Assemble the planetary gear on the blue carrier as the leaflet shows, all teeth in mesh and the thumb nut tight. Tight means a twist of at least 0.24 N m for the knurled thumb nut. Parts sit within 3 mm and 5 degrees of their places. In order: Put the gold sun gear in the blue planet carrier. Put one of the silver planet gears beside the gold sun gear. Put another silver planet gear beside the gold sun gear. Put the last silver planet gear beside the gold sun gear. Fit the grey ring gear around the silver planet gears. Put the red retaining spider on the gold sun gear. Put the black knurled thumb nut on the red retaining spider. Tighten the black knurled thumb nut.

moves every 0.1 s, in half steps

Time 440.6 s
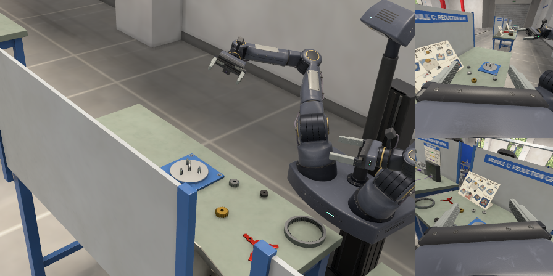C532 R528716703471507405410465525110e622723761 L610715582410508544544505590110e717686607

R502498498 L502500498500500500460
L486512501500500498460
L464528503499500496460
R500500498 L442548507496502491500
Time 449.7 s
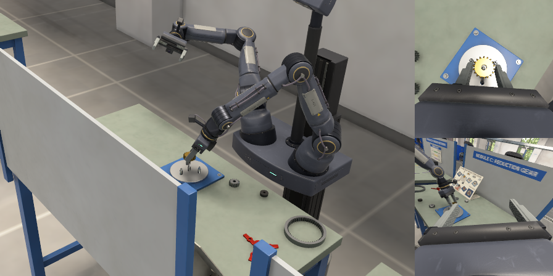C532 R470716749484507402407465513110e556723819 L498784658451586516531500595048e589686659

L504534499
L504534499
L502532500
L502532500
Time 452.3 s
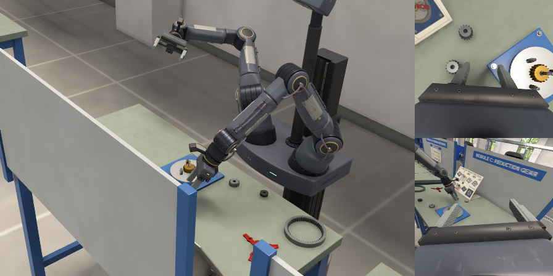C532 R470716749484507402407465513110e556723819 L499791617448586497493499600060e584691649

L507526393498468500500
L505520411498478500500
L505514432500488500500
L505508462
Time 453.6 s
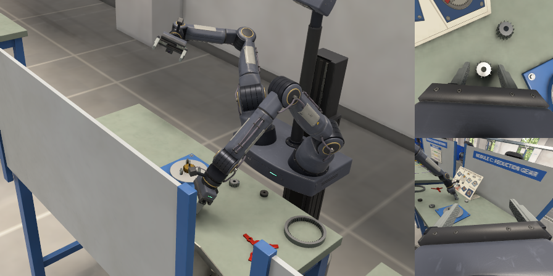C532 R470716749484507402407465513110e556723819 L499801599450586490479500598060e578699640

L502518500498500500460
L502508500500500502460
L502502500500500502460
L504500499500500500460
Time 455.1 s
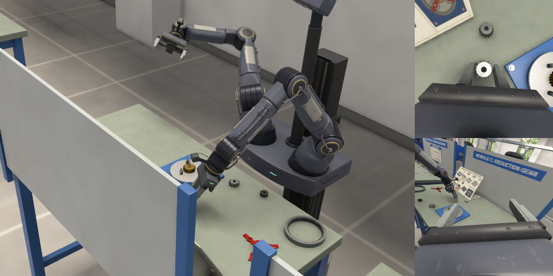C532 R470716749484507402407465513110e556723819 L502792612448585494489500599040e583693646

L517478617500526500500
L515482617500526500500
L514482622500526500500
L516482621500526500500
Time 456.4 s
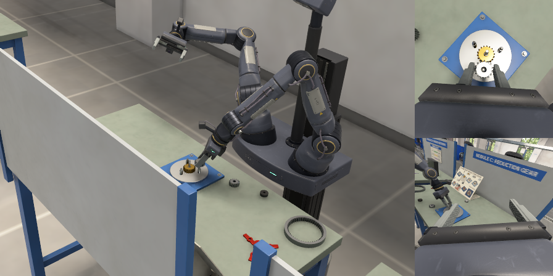C532 R470716749484507402407465513110e556723819 L507787655449586510520500598040e593684660

L502512500
L500526500
L500534500
L502532500500502500500
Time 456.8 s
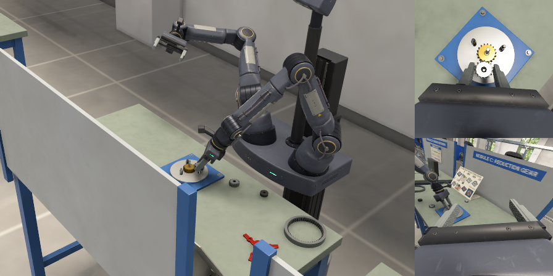C532 R470716749484507402407465513110e556723819 L507793655449586510520500598040e590685658

L504528499
L502526500
L502516500
hold
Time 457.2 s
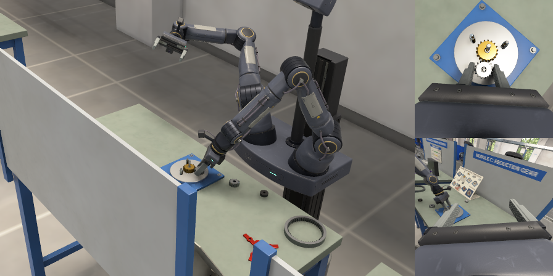C532 R470716749484507402407465513110e556723819 L507797655449585511521500598040e588687655

hold
L502502500500500500510
L502502500500500500508
hold
hold
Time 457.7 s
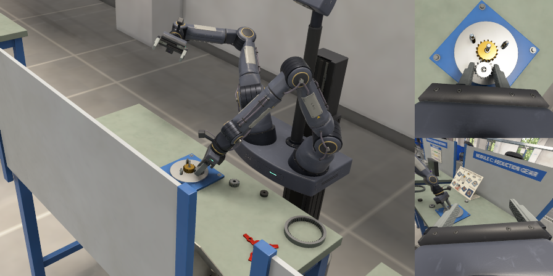C532 R470716749484507402407465513110e556723819 L507797655449585511521500598045e588688654

hold
hold
R506500497500500500460 L502494500
R518516476502498500460 L502468500
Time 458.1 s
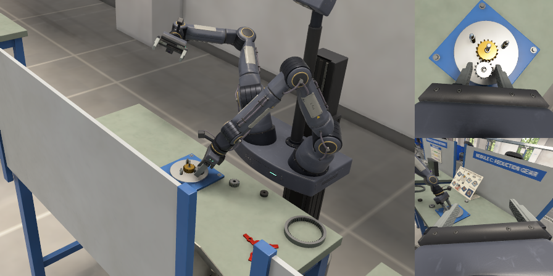C532 R470716749484507402407466513110e556723819 L507797655449585511521500598048e588688655

R536534454507496496460 L507440496e537476523
R552550433515490493500 L529430482
R560558423522484489460 L556440465
R563562418526480489471 L578460452
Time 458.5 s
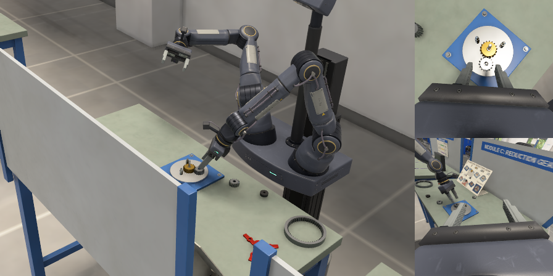C532 R477724738489515402405468505082e558719817 L511786652449585511521500598048e599682656

R564564420528478488500e485462476 L592478447500498500500
R565566416531478490500e476460472 L599486442500496500500
R563562418529478492500 L595484445500494500500
R566562420529478492500 L597484444500492500500
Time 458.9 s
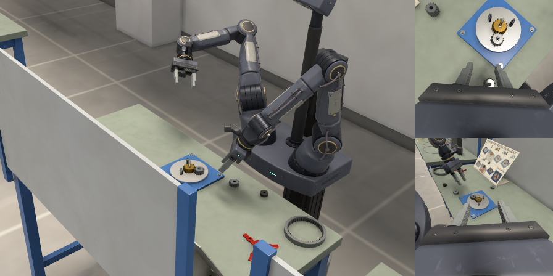C532 R492740718508537408404478482060e554710812 L531780640448585509518500598048e617678650

R564560420529480494500 L599484446500490500500
R562560421530484496500e465446446 L599482446500488502500
R562558421530486498500e465446437 L600480448500488502500
R562558421533490500500e471440424 L600480448500488502500
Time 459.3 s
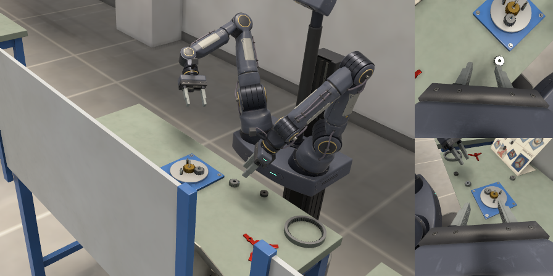C532 R503751704520553418406486468060e547699800 L549777630446584506512500599048e640678648

R560560419535496501500e476436409 L600480448500488502500
R558560421533500502500 L598478448500488500500
R556560422533504504500 L600478450500488500500
R554560422536508505500 L602476447500488500500
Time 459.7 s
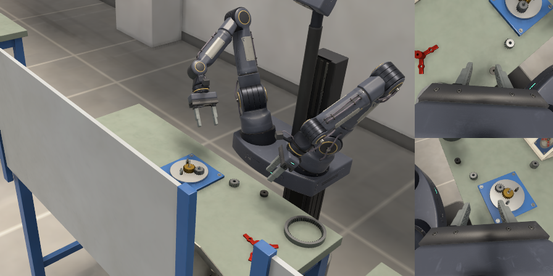C532 R515764687523571434407495463060e543685778 L570773619445583502503500600048e667686647

R554558422534510506500 L598478448500488502500
R552558423527512505500 L598476448498488502500
R554558420521514504500 L600476450498488500500e568544546
R553558418513514504500 L600476450500488500500e557542544
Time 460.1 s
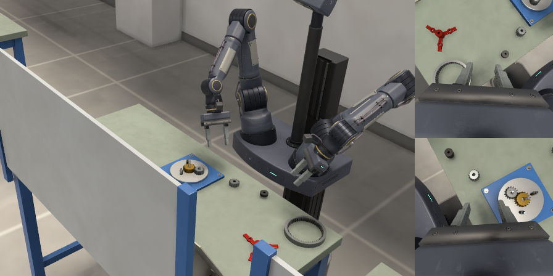C532 R528779668515587452405500470060e546677749 L593768607443582496494500600048e685696656

R553556416507514503500 L595478453500490500500e544536538
R553556416502512502500 L582482460500492500500
R553552418500510500500 L559486470
R544544432 L531492484
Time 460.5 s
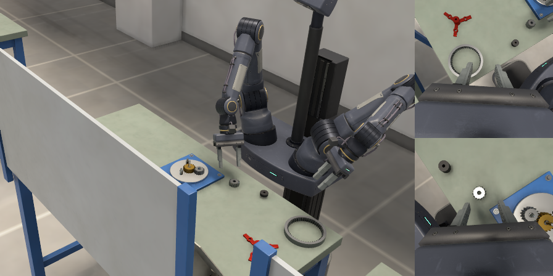C532 R539791651510589455402500478060e552678723 L610764599443582494488499599048e692702662

R531530451
R517514474 L500498502
R504502491
hold
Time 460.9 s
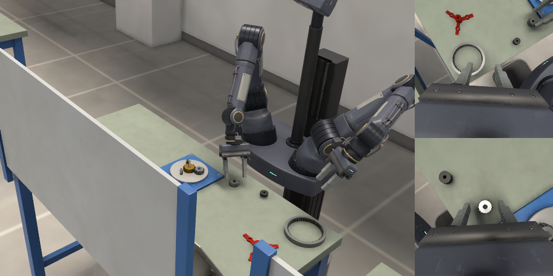C532 R543795644509589455402499479060e552681715 L611764598443582494488500599048e692702663

hold
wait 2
L499498504
R499496504 L497498505
hold
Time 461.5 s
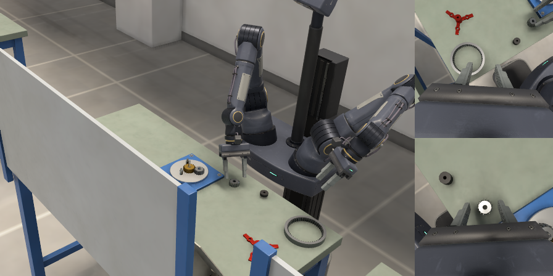C532 R543795644510588454402500479060e552680716 L611764598443582494488500599048e692702663

hold
hold
R498516500
R498532500
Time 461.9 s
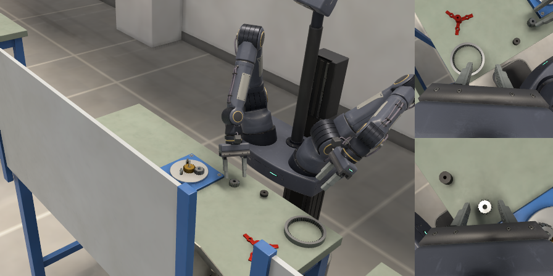C532 R543796644510588454402500479060e551681715 L611764598443582494488500599048e692702663

R498540502
R498530502500500500460 L498498502
R498518502500500500460
R498508502500500500460
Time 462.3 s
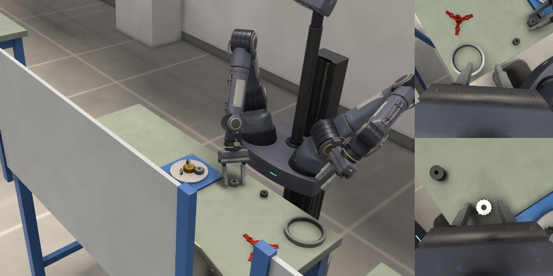C532 R543803644510589455402500479052e544684711 L611764598443582494488500599048e692702663

R500502502500500500460
R500500502500502500460
hold
hold
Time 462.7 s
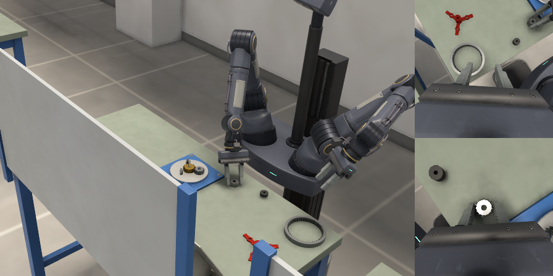C532 R543803644509589455402500480040e544684711 L611764598443582494488500599048e692702663

hold
hold
R496468503
R489440508
R465434527
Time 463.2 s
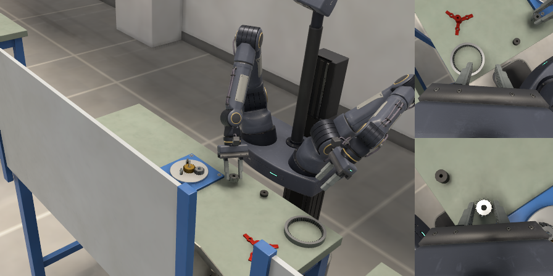C532 R542797644509589455402500479040e550681714 L611764598443582494488499599048e692702663

R434452550
R412466562500504498500
R402474562500508500500
R399478556500514500500
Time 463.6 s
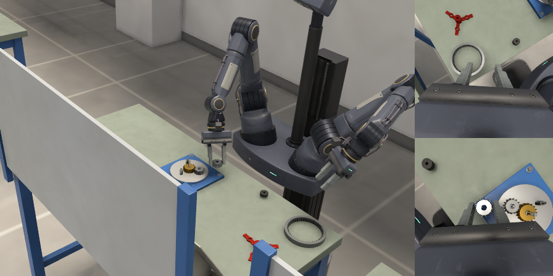C532 R523788657508588454401500483040e547678727 L611764598443582494488500599048e692702663

R398478551500520500500
R393476545500524500500
R397480536500522502500
R417498522500516502500
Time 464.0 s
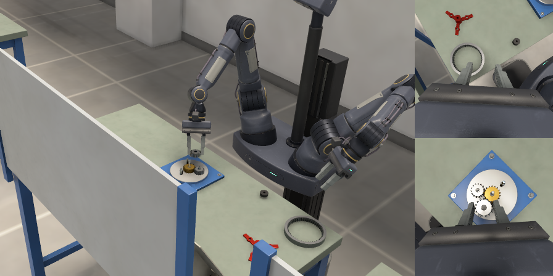C532 R504785665502588453400500497040e543678732 L611764598443582494488500599048e692702663

R445516511500510500500
R473516505500506500500
R490506502
hold
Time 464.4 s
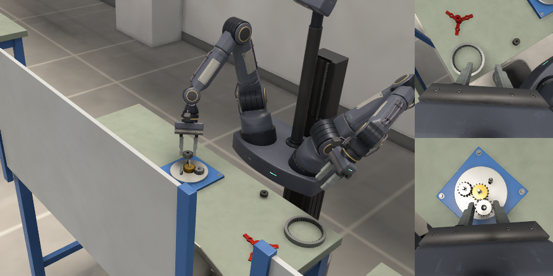C532 R496787666499589454400500502040e539680729 L611764598443582494488500599048e692702663

R500498502
R500500502
R501512504
R501524504500498500500
R500530502
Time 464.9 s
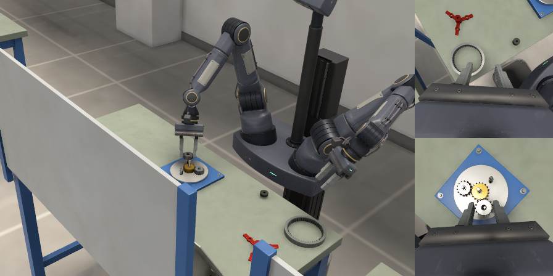C532 R496790667499589454400500502040e537680728 L611764598443582494488500599048e692702663

R500530502
R500530502
R500528502
R500516502
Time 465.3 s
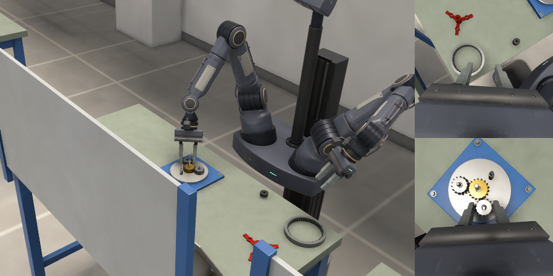C532 R496796667499589454400500501040e533683725 L611764598443582494488500599048e692702663

R500504502
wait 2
R502500502500500500510
R502500502500500500508
hold
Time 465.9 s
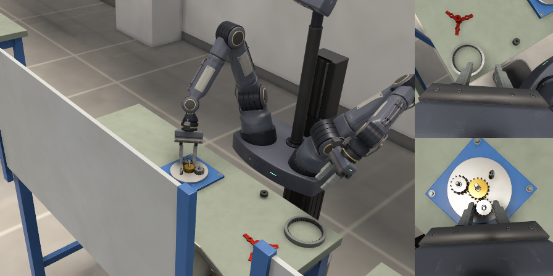C532 R496797667499588453400500501046e533683725 L611764598443582494488500599048e692702663

hold
hold
R498500502
R498484502
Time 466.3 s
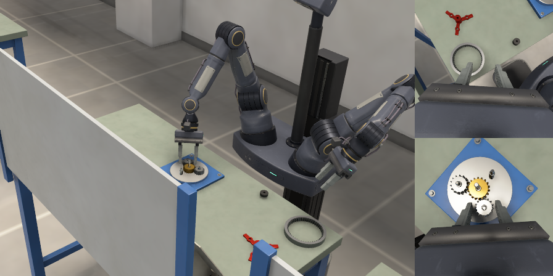C532 R496797667499589454400500501048e532683725 L611764598443582494488500599048e692702663

R500456500
R499436486498502500512
R495432462498508500500
R487450435496512501500e532498465
